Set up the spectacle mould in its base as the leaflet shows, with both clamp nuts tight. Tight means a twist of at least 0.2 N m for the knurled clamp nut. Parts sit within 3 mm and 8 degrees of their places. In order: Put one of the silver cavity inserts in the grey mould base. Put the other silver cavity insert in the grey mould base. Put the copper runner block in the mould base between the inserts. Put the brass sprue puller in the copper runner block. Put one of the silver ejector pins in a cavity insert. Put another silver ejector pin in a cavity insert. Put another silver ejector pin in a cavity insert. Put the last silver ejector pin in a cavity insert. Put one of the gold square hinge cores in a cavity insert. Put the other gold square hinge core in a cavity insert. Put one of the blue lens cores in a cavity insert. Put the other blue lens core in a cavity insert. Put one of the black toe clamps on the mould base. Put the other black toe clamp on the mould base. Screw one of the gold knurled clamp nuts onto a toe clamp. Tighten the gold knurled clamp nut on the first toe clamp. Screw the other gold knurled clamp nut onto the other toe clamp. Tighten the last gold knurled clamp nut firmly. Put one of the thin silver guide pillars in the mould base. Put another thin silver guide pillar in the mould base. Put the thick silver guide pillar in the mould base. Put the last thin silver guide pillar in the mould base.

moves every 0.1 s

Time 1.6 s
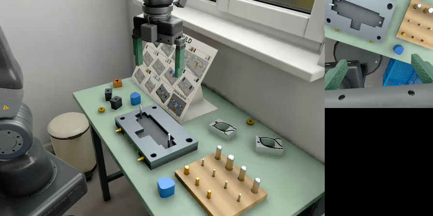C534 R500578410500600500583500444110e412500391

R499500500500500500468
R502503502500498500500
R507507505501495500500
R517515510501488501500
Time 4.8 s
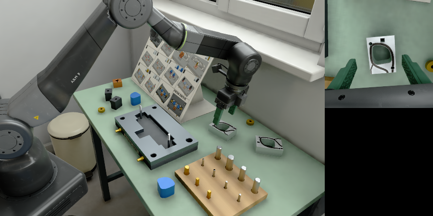C534 R556640442488598513573500568078e482539419

R502522502
R501526503500500500500
R500521502
R500511501
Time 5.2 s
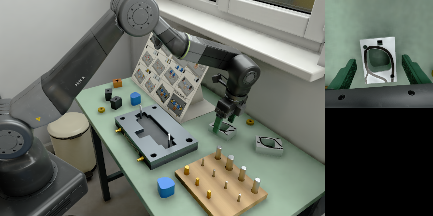C534 R557649443488598513573500568078e485544421

R499504500
hold
hold
R499498499500500500460
R499498499500500500460
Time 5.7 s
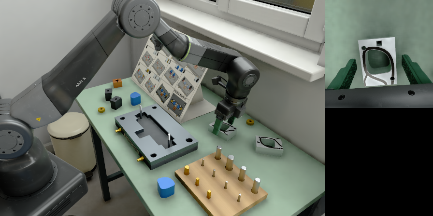C534 R557651444488598513573500568078e486545421

R499499500500500500460
hold
R498499500
R498498500500500500460
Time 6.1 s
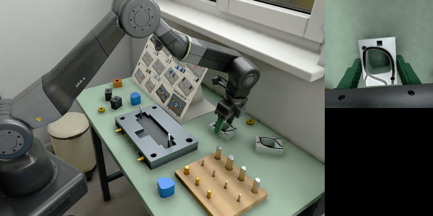C534 R557651444488598513573500568057e486545421

R499498500500500500490
R499499500500500500490
R499499499500500500490
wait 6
R499491500
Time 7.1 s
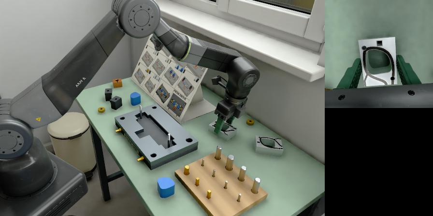C534 R557651444488598513573500568057e486545421

R497482500
R488472500500501499500
R477468501500502499500
R463471502500503500500
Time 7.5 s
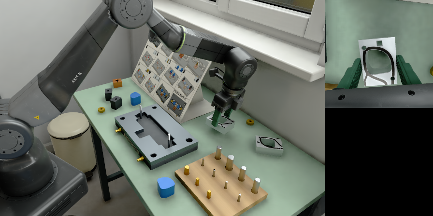C534 R554643444488599513574500567057e480537420

R453478503500504501500
R449482503500504500500
R448483502500504500500
R448483502500504501500
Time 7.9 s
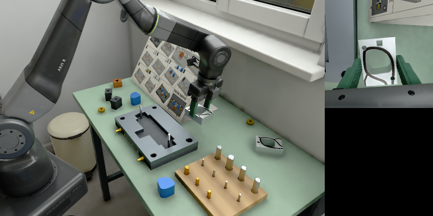C534 R534635445490599514577500563057e464522418

R448483502500504501500
R449483503500504500500
R448483503500504500500
R448482502500504501500
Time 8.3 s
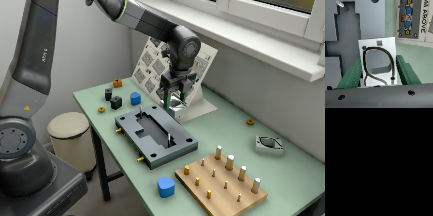C534 R513628446490599514581500558057e447511414

R450484502500504501500
R456494502500504501500
R465506501500503500500
R480514501
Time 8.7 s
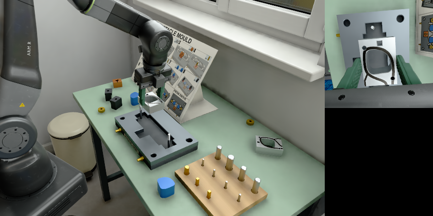C534 R491625447491598515585500553057e433506410

R493515500
R499509500
hold
hold
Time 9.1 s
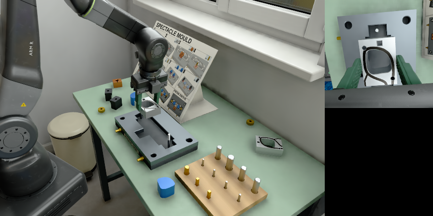C534 R490629447491598515585500553057e435506412

R499506499
R500515499
R500521499500501500500
R500523499
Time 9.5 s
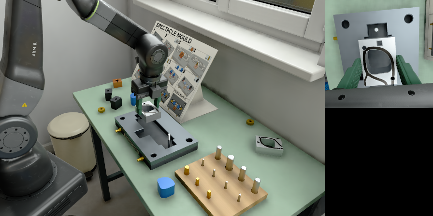C534 R490635447491598515585500552057e438508414

R500520499
R500515499
R500509499
R499507500
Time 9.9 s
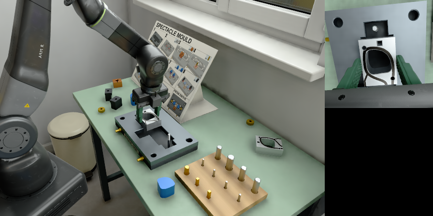C534 R490643447491598515585500552057e443511418

R499508500
R499510500
R499506500
hold
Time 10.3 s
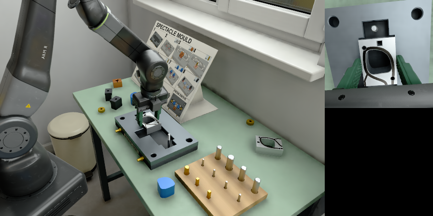C534 R490646447491598515585500552057e445512419

R499500499
hold
R499500499501500500514
R499500500500500500509
hold
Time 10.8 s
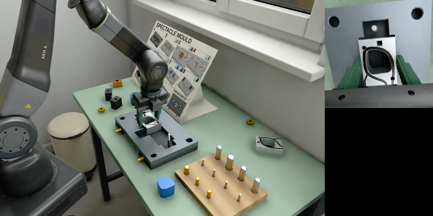C534 R490646447491599515585500552065e445512419

hold
R500500499501500500500
hold
hold
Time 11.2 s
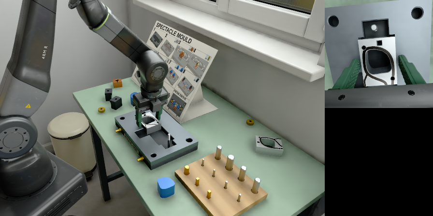C534 R490646447491598515585500552066e445512419

R499499500
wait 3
R500493499
R501484499
R504474497499503500500
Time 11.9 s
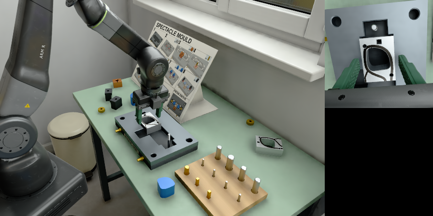C534 R491642447491598515586500552066e444511418

R511470495499508500511
R528479491497518501500
R543492488496529501500
R551499487495535501500
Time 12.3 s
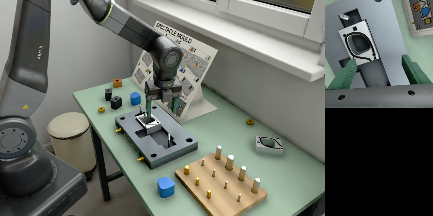C534 R502635443493599513596503529077e444510414

R552499487495536500500
R553499487495536499500
R552499487496536499500
R552499487497536499500
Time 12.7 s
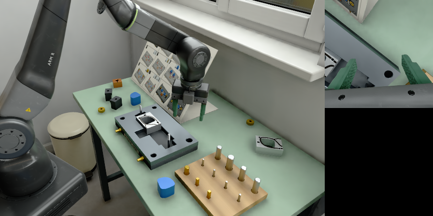C534 R527635437500600508595503469077e456516415

R552499487498536498500
R552499487498536497500
R551498487498536497500
R551498487499536497500
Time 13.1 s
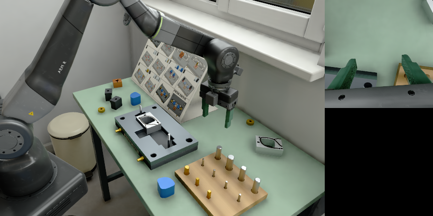C534 R547635432505600504571499429077e468524415

R552498487500537496500
R552499486500537496500
R551498487501536496500
R551498487502536495500
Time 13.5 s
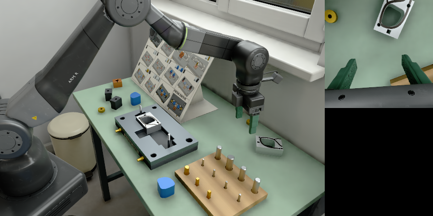C534 R573634426512599500517498402077e481536415

R550499487502535495500
R543507489502529495500
R532516492501521496500
R518518496501512497500
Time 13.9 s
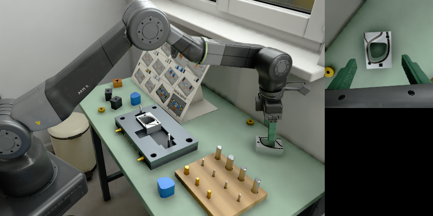C534 R590639422516599496479499402077e492550415

R506516498
R500509499
hold
hold
hold
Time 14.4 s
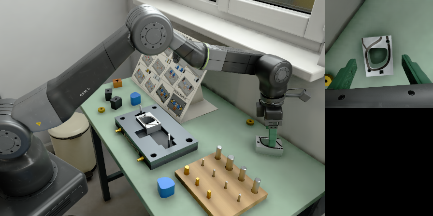C534 R590643421517598496477500403077e494553415

R499504501
R499510501
R499516501
R500518500
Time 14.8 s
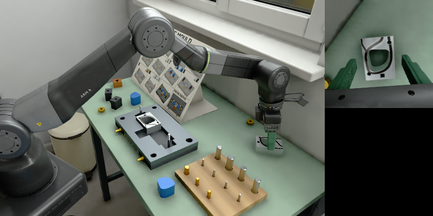C534 R591647422517598496477500403077e495554415

R500515500
R500508500
R499501500
hold
hold
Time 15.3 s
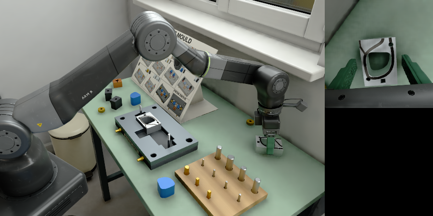C534 R591651422517598496477500403077e496557416

R499499500499500500460
R499499499499500500460
R499499500500500500460
hold
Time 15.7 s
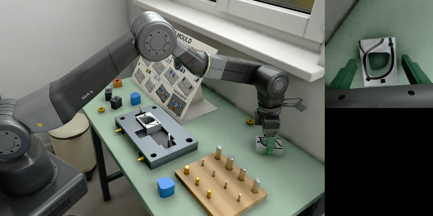C534 R591651422517598496477500403077e496557416

R499499500500500500460
R499499500500500500490
R499499500500500500490
R499499499500500500490
hold
hold
R498499500
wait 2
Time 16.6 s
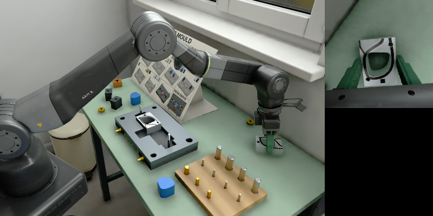C534 R591651422517598496477500403057e496557416

R499499500
R499498500
R499491500
R497483500500498500500
R487475501500491501500
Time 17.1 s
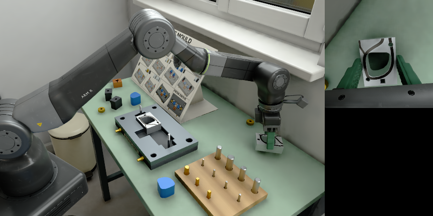C534 R590647422517599496480500402057e495555415

R474473501499482502500
R460477503498471504500
R451483504498464505500
R446487504498460505500
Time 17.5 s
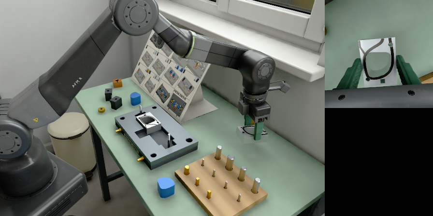C534 R573639423512599500524497403057e485540414

R445487504498459504500
R445487504499460504500
R445487504500460504500
R445487504501459503500
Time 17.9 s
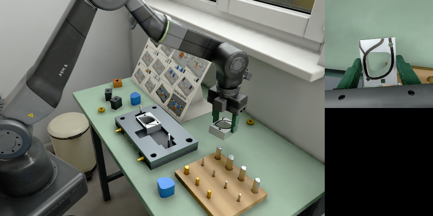C534 R550634425505600505575499434057e471526412

R445487504502459503500
R445487504502460502500
R445487504503460502500
R445486505504459501500
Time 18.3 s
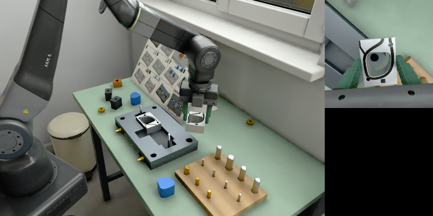C534 R527629427499600510599503488057e457515409

R445487504504459501500
R445487504505460500500
R448491504505462500500
R462509503504472500500
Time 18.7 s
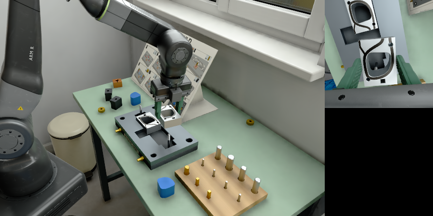C534 R507625428493599514592501538057e442507405

R478528502503483500500
R490531501501492500500
R497522500
R499510500
